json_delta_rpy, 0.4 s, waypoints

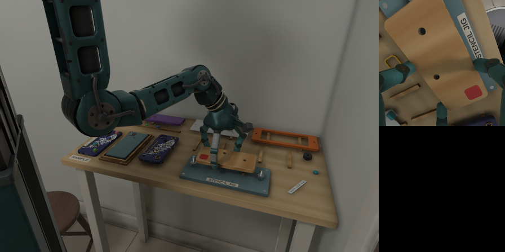R 400 46 63, 4 2 -100, -96 26 -3, 91, tips 0 -51 152, 52 30 152, -44 25 152. Base. Camera 28 -495 483, 40 80 -46, 89 -45 0

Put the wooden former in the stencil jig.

{"arm": {"position": {"x": -3.0, "y": -6.1, "z": -27.7}, "rotation": {"roll": -1.1, "pitch": 2.6, "yaw": 0.4}, "grip": 0.52, "thumb": {"thumb_x": 0.0, "thumb_y": 5.7, "thumb_z": -0.8}, "index": {"index_x": -16.6, "index_y": -9.4, "index_z": -1.0}, "middle": {"middle_x": 8.9, "middle_y": -5.0, "middle_z": -1.0}}, "base": {"forward": 0.3, "left": 0.0, "turn_left": 0.0}}
